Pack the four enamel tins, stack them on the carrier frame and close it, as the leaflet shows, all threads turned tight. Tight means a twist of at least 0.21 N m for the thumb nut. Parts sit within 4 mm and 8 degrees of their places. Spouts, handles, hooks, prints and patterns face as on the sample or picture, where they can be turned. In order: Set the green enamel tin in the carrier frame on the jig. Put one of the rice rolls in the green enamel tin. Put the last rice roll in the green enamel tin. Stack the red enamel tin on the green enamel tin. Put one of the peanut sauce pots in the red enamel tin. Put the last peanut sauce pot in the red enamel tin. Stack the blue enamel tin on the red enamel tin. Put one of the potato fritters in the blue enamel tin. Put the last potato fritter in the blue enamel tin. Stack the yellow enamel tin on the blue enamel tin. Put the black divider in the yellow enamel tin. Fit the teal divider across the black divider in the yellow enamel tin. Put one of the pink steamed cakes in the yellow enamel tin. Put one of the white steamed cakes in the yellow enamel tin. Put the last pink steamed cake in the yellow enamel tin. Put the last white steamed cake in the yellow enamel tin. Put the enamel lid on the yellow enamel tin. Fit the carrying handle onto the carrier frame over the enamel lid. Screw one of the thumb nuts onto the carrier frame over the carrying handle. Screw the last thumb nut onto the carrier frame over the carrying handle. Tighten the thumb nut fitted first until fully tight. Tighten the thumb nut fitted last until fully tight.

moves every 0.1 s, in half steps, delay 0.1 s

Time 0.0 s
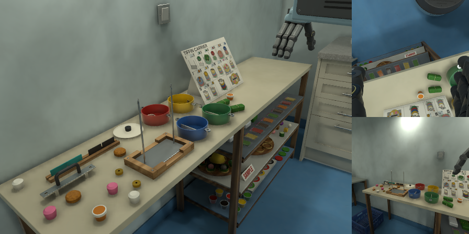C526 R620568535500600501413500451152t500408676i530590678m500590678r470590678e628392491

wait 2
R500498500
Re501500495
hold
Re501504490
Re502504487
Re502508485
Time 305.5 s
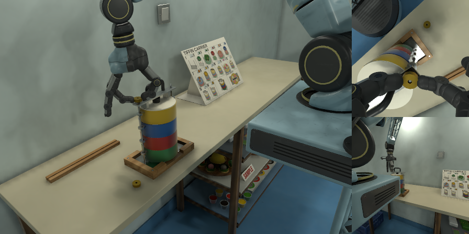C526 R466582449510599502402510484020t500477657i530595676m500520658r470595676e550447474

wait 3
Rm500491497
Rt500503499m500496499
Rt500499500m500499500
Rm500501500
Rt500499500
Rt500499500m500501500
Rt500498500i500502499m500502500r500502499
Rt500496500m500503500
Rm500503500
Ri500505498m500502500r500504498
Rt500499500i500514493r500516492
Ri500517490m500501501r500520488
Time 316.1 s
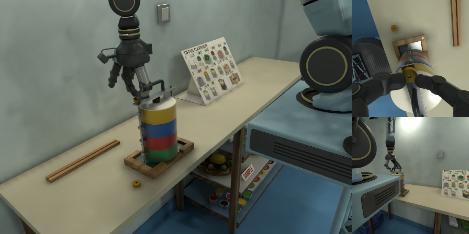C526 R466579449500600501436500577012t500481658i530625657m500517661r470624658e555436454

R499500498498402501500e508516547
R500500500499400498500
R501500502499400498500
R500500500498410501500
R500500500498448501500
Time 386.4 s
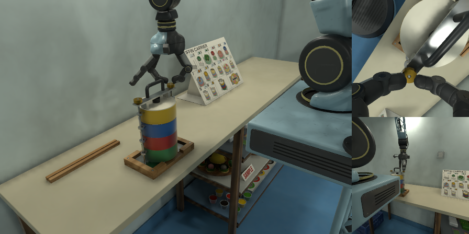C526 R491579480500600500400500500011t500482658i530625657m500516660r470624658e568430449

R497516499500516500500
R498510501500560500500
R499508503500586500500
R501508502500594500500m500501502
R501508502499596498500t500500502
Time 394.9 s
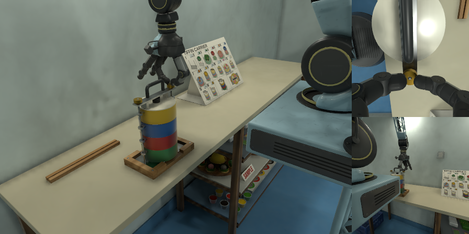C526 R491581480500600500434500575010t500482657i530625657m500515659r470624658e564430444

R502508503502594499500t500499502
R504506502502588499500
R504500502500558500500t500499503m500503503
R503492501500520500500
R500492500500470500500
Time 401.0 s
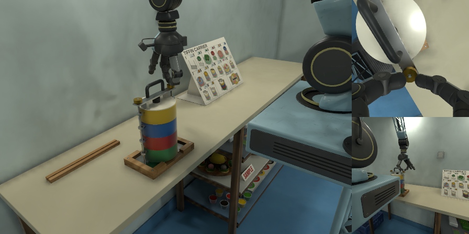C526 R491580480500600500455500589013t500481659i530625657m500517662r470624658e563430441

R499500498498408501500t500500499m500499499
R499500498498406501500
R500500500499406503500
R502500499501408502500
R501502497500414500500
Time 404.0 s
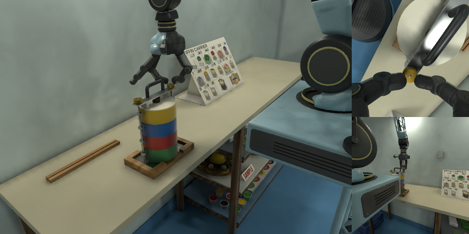C526 R491579480500600500400500510011t500482658i530625657m500516660r470624658e565430445

hold
R500500500
hold
R501496502t500498500m500502500
R501480502t500495500m500505500
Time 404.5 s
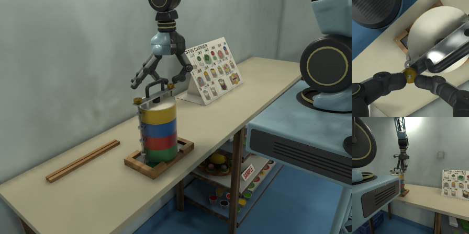C526 R491580480500600500401500485011t500482658i530625657m500516660r470624658e566430446

R500458500t500491500m500508500
R499440498t500490500m500509500
R497434495
R486442485498502501500
R475454471
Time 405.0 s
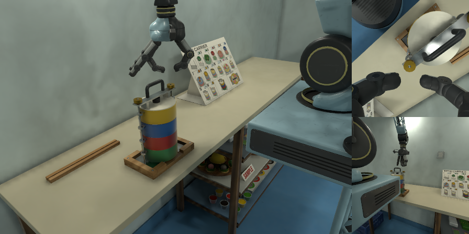C526 R491567479500600500401500485030t500472658i530625657m500526661r470624658e571427440

R459470452500506500500t500499500
R446484434502508499500
R435502425500508500500
R433516421499508498500
R437528428500508500500
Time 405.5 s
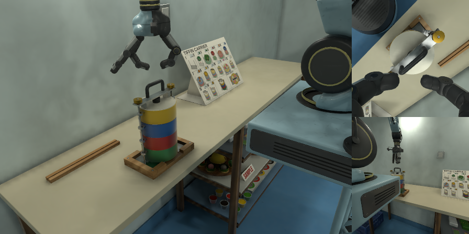C526 R478563464500600500400500491033t500470658i530625657m500527661r470624658e570427436

R444534436500508500500
R457540444498506501500
R465542458498504501500
R478544476
R490542487501502502500
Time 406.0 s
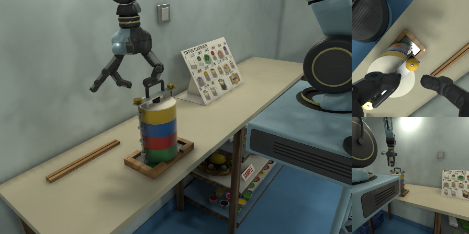C526 R467571450501600500400501497033t500470658i530625657m500527661r470624658e557431439

R498536497
R500526500
R501514502
hold
hold
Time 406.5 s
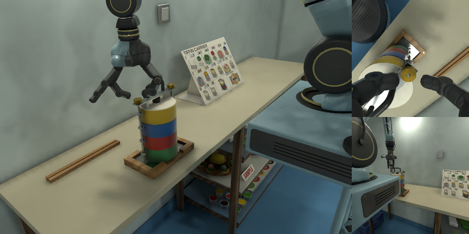C526 R465579449500600500400500498033t500470658i530625657m500527661r470624658e551434441

hold
hold
R502510499
R504518500
R503522501
R502516499
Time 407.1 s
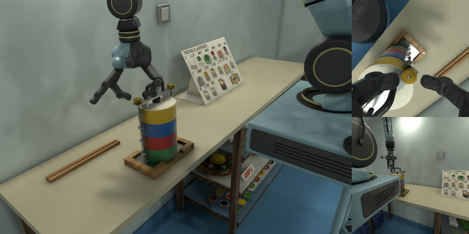C526 R466580449500600500400500498033t500470658i530625657m500527661r470624658e551434442

hold
R500502500
hold
hold
Rt500504500m500496500r500501499
Rt500506500m500494500
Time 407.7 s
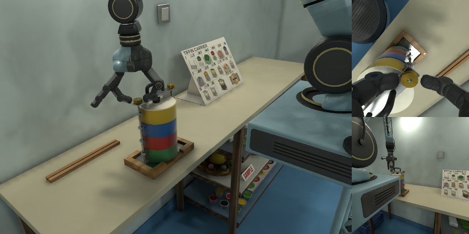C526 R466583449500600500400500498033t500470658i530625657m500527661r470624658e549435442

hold
Rt500504500m500494500
Rt500498500m500494500
Rt500504497i500497502m500490495r500500499
Rt500510494i500494505m500482489r500497503
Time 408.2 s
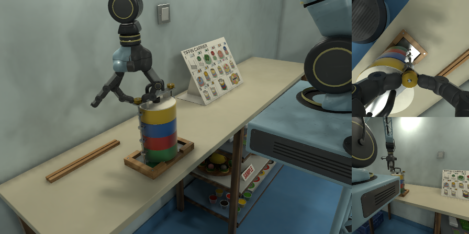C526 R466583449500600500400500498023t500474658i530625657m500520661r470623659e549435442

Rt500516491i500493506m500476483r500493505
Ri500492506m500477485r500492506
Rt500516493i500492506m500475486r500492506
Ri500492506r500492505
Ri500492505r500492505
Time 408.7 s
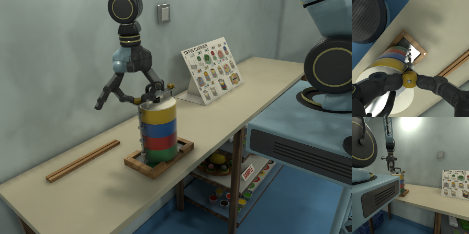C526 R466583449500600500400500498019t500476657i530614665m500519659r470613667e549435442

R500500500500514500500i500492505m500475485r500492505
R500500500500538500500i500492505r500492505
R500500500500554500500i500492505r500492504
R500500500500560500500i500492505r500495502
R501500502500562500500
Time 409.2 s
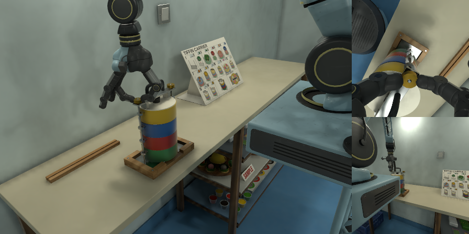C526 R466583449500600500403500525019t500477657i530603673m500519660r470600674e549435440

R500500500500562500500i500496502r500496502
R501500502501562502500
R501500502501560502500
R501500502502560499500i500498500r500498501
R501500502502562499500
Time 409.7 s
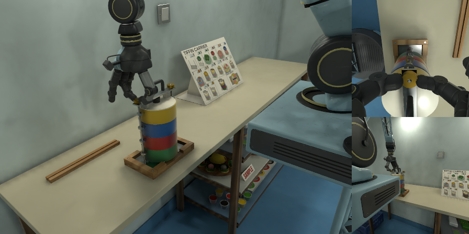C526 R466583449499600500431500572019t500477657i530597676m500519660r470595676e548434436

R500500500500562500500
R501498502500560500500i500499501
R501500502500560500500
R501500502502560499500
R501500502502548499500
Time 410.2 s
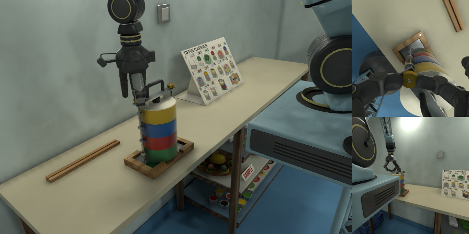C526 R466583449500600499479501598019t500477657i530595676m500519660r470595676e547434432

R498500501500524500500
hold
R501500502501500502500
hold
hold
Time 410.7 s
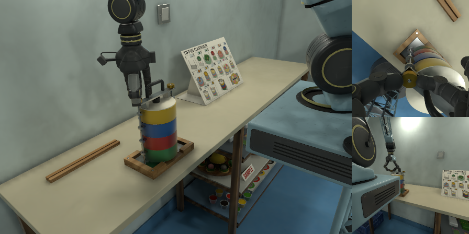C526 R466583449499600500495500600019t500477657i530595677m500519660r470595676e547434431

Rt500508496m500486493
Rt500501500m500499500
Rt500499500m500500501
Rm500501500
R500500500t500499499
Rm500501499
Rt500495500i500502499m500505499r500502499
Rt500494501i500516491m500508499r500515492
Rt500494501i500522487m500506500r500522487
Rt500498500i500522486m500503500r500522485
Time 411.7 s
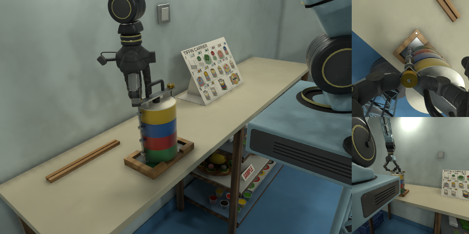C526 R466583449499600500495500600030t500471657i530598675m500524660r470598675e547434431

Rt500501500i500515489r500514490
Ri500510492r500510492
hold
Ri500504497r500504497
R500500500500480500500
